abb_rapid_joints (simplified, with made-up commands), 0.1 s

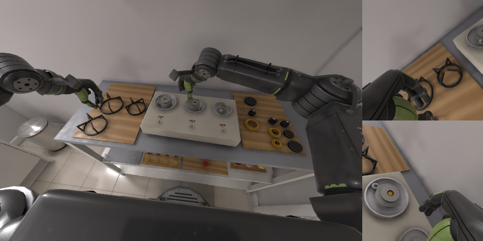R joints 89 21 -86 95 62 -67 50, 531 33 165, 0 2 -100, 88 48 1, 66, tips 15 6 124, 24 87 126, 6 87 125, -10 40 66, -22 39 60. L joints 73 93 -63 126 75 -67 37, 401 380 195, 0 0 -100, -100 0 0, 13, tips 15 -33 124, 24 -61 125, 6 -61 125, -10 -40 66, -21 -39 59. Torso joints 433. Base. Camera 96 10 543, 59 6 -80, 10 -99 0
T_ROB_R: MoveAbsJ [89.4,20.5,-85.9,94.6,62.2,-67.3,50.3], v10, fine, tool0;
T_ROB_R: g_MoveTo 66.1;
T_ROB_R: Set_thumb [15.0,6.2,124.5];
T_ROB_R: Set_index [23.7,87.2,125.7];
T_ROB_R: Set_middle [6.5,87.4,125.1];
T_ROB_R: Set_ring [-9.7,40.0,66.2];
T_ROB_R: Set_little [-21.6,38.7,59.6];
T_ROB_L: MoveAbsJ [73.3,93.3,-63.0,126.4,75.2,-67.2,37.0], v10, fine, tool0;
T_ROB_L: g_MoveTo 12.6;
T_ROB_L: Set_thumb [15.2,-33.3,124.3];
T_ROB_L: Set_index [23.9,-60.7,124.9];
T_ROB_L: Set_middle [6.2,-61.1,124.8];
T_ROB_L: Set_ring [-9.7,-40.5,66.0];
T_ROB_L: Set_little [-21.4,-39.0,59.5];
Set_torso [432.6];
Set_base [0.0,0.0,0.0];

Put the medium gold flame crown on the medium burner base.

T_ROB_R: MoveAbsJ [89.1,32.1,-85.6,103.2,64.3,-66.3,47.3], v500, fine, tool0;
T_ROB_R: g_MoveTo 66.3;
T_ROB_R: Set_thumb [15.2,5.9,124.1];
T_ROB_R: Set_index [23.7,86.7,125.7];
T_ROB_R: Set_ring [-9.9,40.2,65.8];
T_ROB_R: Set_little [-21.3,38.3,59.4];
T_ROB_L: MoveAbsJ [73.0,93.5,-63.3,126.4,75.0,-66.7,37.0], v20, fine, tool0;
T_ROB_L: Set_thumb [15.0,-33.8,124.4];
T_ROB_L: Set_middle [6.2,-61.2,124.7];
T_ROB_L: Set_ring [-9.7,-40.5,65.3];
T_ROB_L: Set_little [-20.6,-39.0,59.9];
Set_torso [434.7];
Set_base [0.0,-0.2,0.0];
